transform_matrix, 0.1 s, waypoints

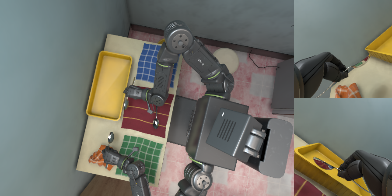R 484 -59 112, 47 7 -88, 88 0 47, 0, tips 12 33 105, 17 41 105, 3 43 105, -10 42 102, -23 40 92. L 506 240 120, 47 -7 -88, -88 0 -47, 0, tips 13 -35 104, 18 -44 105, 3 -43 105, -10 -38 102, -23 -40 92. Base. Camera 359 -6 995, 2 -7 -100, -97 -26 0
right matrix: -0.030 0.884 0.466 0.484 0.997 -0.003 0.071 -0.059 0.064 0.467 -0.882 0.112; gripper: 0.000; thumb: 0.012 0.033 0.105; index: 0.017 0.041 0.105; middle: 0.003 0.043 0.105; ring: -0.010 0.042 0.102; little: -0.023 0.040 0.092
left matrix: -0.034 -0.885 0.465 0.506 -0.998 0.001 -0.070 0.240 0.062 -0.466 -0.883 0.120; gripper: 0.000; thumb: 0.013 -0.035 0.104; index: 0.018 -0.044 0.105; middle: 0.003 -0.043 0.105; ring: -0.010 -0.038 0.102; little: -0.023 -0.040 0.092
base: 0.000 0.000 0.000

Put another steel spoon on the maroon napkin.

right matrix: -0.030 0.884 0.467 0.483 0.997 -0.004 0.071 -0.060 0.064 0.468 -0.881 0.113; thumb: 0.012 0.037 0.103; index: 0.018 0.039 0.105; little: -0.023 0.039 0.092
left matrix: -0.034 -0.884 0.466 0.503 -0.998 0.001 -0.070 0.240 0.062 -0.467 -0.882 0.122; thumb: 0.013 -0.039 0.103; index: 0.017 -0.041 0.105; middle: 0.003 -0.043 0.104
base: -0.065 0.000 0.000
